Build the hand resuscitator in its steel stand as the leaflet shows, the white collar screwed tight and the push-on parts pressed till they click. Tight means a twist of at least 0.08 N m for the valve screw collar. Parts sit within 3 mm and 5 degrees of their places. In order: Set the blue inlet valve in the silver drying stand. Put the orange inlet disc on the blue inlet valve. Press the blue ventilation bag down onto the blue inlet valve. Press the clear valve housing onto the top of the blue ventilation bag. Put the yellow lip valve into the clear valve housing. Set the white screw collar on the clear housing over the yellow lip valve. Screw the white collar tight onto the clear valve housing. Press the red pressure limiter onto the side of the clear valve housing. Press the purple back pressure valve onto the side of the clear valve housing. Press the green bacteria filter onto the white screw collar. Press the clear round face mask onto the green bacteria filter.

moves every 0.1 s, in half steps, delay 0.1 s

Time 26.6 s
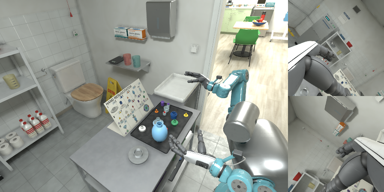C535 R561632474401488509509502600096t515488623i521606624m504606625e655647493 L531631355484490598599496516096t515512623i521394624m504394625e548699282

hold
R500498500 L500498500
R502492499e505490496 L502492499e503494500
R504484499e509480492 L504484499e506486501
R504476499e514472491 L504476499e508480501
R503472500e512466490 L503472500e510476499
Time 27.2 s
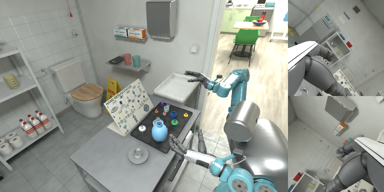C535 R561630474401487509509502600096t515488623i521606624m504606625e657645492 L531629355484490598599496516096t515512623i521394624m504394625e549698282

R502468499e514458488 L503466500e513470500
R503460500501500502500e514450488 L503460500501500502500e514466501
R503454500e514446486 L502454499e515462503
R502450499e514446486 L500450500e514454504
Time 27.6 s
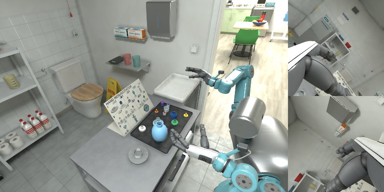C535 R562621474401487509509502600096t515488623i521606624m504606625e660633489 L532620355484490598599497516096t515512623i521394624m504394625e552689283

R502448499e511448485 L500450500e512452505
R500456500e511450488 L500456500e514458504
R501462502e509450489 L500460500e514462501
R500458500e509450489 L500458500e514460501
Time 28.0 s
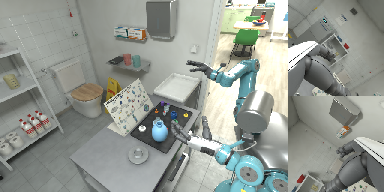C535 R562611474401487509509502600096t515488623i521606624m504606625e663622486 L532610355484490598599497516096t515512623i521394624m504394625e555680283

R500458500e508450491 L502460499e514462501
R500460500e508450491 L500460500e514462501
R500460500498500501500e508450491 L500458500e514460501
R502460499e508450491 L500460500e514462501
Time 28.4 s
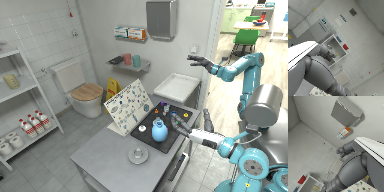C535 R562602474401487509509502600096t515488623i521606624m504606625e664611484 L532600354484490598599497516096t515512623i521394624m504394625e558671284

R500458500500500500500e506450492 L500458500e513460503
R500456500e508450491 L500456500e514458504
R500456500e508450491 L500456500e513460503
R500460500e506452492 L500460500e513462503
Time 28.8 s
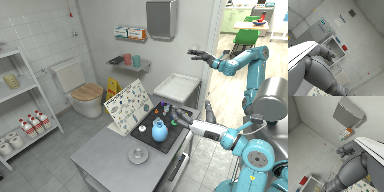C535 R562592474401486509509502600096t515488623i521606624m504606625e666600482 L533591354484490598599497516096t515512623i521394624m504394625e561662284

R500462500e505452493 L500462500e513462503
R500458500e504452492 L500458500e513458503
R500458500e504452492 L500458500e513458503
R500458500e504452492 L498460501e513460503
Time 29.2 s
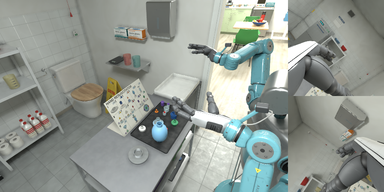C535 R562585474401486509509502600096t515488623i521606624m504606625e667593481 L533583354484490598599497516096t515512623i521394624m504394625e563656285

R498456501e505452491 L497458500e511458504
R498458501e504454492 L499458498e511458504
R500460500e502454493 L500460500e511460504
R500462500e503454495 L500462500e511460504
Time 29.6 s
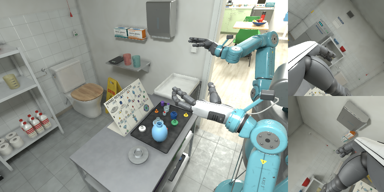C535 R562574474401486509509502600096t515488623i521606624m504606625e668580479 L532573354484490598599497516096t515512623i521394624m504394625e566645286

R500458500e504454492 L500458500e511458504
R497460500e502454493 L500458500e508458504
R499462498e502454493 L498462501e510460502
R500460500e503454495 L497462500e510460502
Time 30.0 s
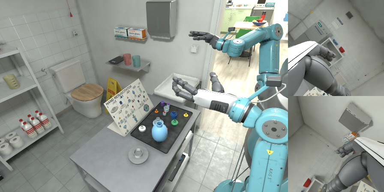C535 R562567474401486509509502600096t515488623i521606624m504606625e668572477 L532566355484490598599497516096t515512623i521394624m504394625e568639286

R500458500e503454495 L499458498e509458505
R498458501e502454493 L500458500e509458505
R498460501e502456493 L498460501e508458504
R498462501e502458496 L498462501e507460505
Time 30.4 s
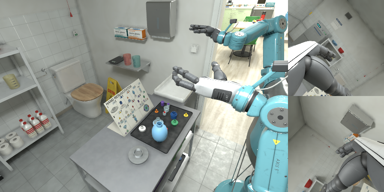C535 R562558474401486509509502600096t515488623i521606624m504606625e669562476 L532557354484490598599497516096t515512623i521394624m504394625e570630287

R498460501e502458496 L498460501e507458505
R500460500e502456496 L500460500e507460505
R500460500499500498500e501454494 L499460498e507458505
R500456500e502454493 L497458500499500498500e507456505
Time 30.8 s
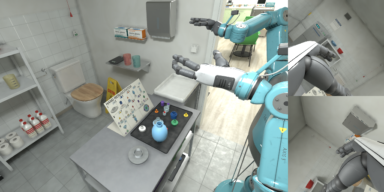C535 R561548474401486509509502600096t515488623i521606624m504606625e669551475 L532547355484490598599497516096t515512623i521394624m504394625e572620288

R497460500e501456494 L497458500e507456505
R497462500e499458496 L498460501e505460506
R497462500e500458497 L498462501e505464506
R500466500502500499500e499458498 L500468500e505468503
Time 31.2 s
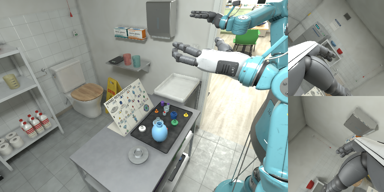C535 R561540474401487509509503600096t515488623i521606624m504606625e669541474 L531539355484491598599496516096t515512623i521394624m504394625e573611289

R500474500e498462501 L499474498e507474502
R500482500e498474501 L500480500e504482502
R497490500e497486500 L498488501e501488504
Le500496503
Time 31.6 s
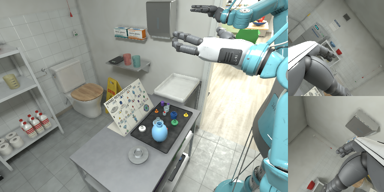C535 R561535474401488509509502600096t515488623i521606624m504606625e669535474 L531534355484490598599496516096t515512623i521394624m504394625e574607290

R498496501 L498498501
hold
hold
hold
B504502499
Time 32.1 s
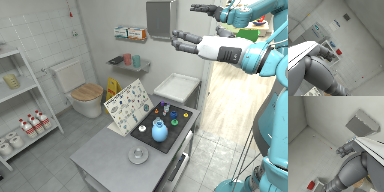C535 R561534475401488509509502600096t515488623i521606624m504606625e669535474 L531533355484490598599496516096t515512623i521394624m504394625e574607290

B512505496
R496500498 B522509493
B532514491
B541518488
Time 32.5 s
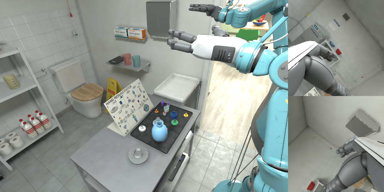C535 R556534475401487511511502599096t515488623i521606624m504606625e661535472 L524533356485490598599496514096t515512623i521394624m504394625e563607290

B548520486
B553522484
B556524483
L497500500 B559525482
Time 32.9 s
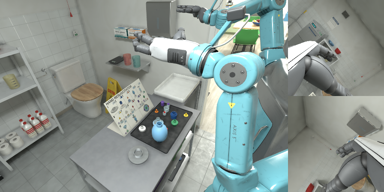C535 R536534476402487515515502599096t515488623i521606624m504606625e641535468 L499533358490491599599496510096t515512623i521394624m504394625e534607291

B559525482
B558524482
B555523483
B550521485
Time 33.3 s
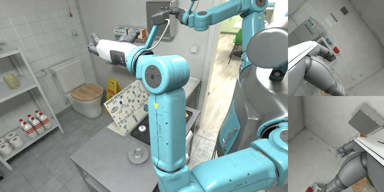C535 R516534477403488520520502598096t515488623i521606624m504606625e624535465 L473533362495490599600496505096t515512623i521394624m504394625e509607293

B544519487
B537515489
B528512492
B518508495
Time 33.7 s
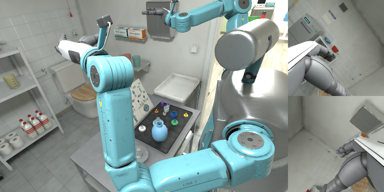C535 R497534480404488524524502597096t515488623i521606624m504606625e603535463 L449533367499490600600496500096t515512623i521394624m504394625e481607296

B508504497
hold
hold
hold
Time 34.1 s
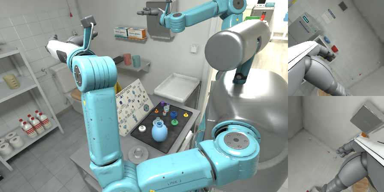C535 R495534481404488525525502597096t515488623i521606624m504606625e601535463 L446533367500490600600496499096t515512623i521394624m504394625e478607297

hold
hold
hold
hold
